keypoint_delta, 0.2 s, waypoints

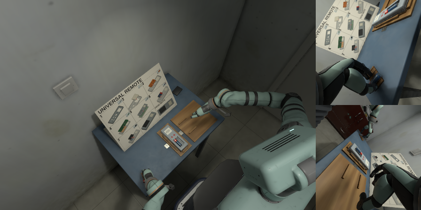R 184 1039 533, -22 95 21, -91 -12 -40, 31, tips 13 10 91, 13 69 92, 5 37 62. L -84 1099 210, -16 98 -7, 39 0 -92, 21, tips 13 -23 104, 18 -56 105, 4 -57 105. Base. Camera 1126, -3 86 50, 100 3 0

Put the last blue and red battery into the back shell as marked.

R500500500496499498504500501t500500500i500500500m500500499 L500508500498500504502500496t500500500i500500500m500500500 B500500500
